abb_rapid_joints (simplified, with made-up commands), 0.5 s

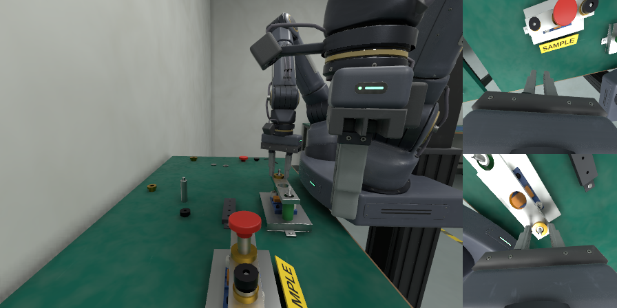R joints -33 44 19 119 -40 43 25, 278 48 100, 0 0 -100, 86 -51 0, 36. L joints 50 4 10 103 -18 61 -54, 302 486 217, 0 0 -100, -35 -94 0, 15. Torso joints 508. Base. Camera 413 696 314, 2 -97 -23, -100 -2 1
T_ROB_R: MoveAbsJ [-33.4,43.8,18.9,118.7,-40.3,42.8,24.9], v10, fine, tool0;
T_ROB_R: g_MoveTo 36.3;
T_ROB_L: MoveAbsJ [50.5,3.5,9.8,102.9,-18.0,61.3,-54.5], v10, fine, tool0;
T_ROB_L: g_MoveTo 14.8;
Set_torso [508.0];
Set_base [0.0,0.0,0.0];

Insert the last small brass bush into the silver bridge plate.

T_ROB_R: MoveAbsJ [-32.9,41.9,20.2,118.3,-38.6,44.9,23.7], v20, fine, tool0;
T_ROB_R: g_MoveTo 47.7;
Set_base [0.0,0.2,0.0];
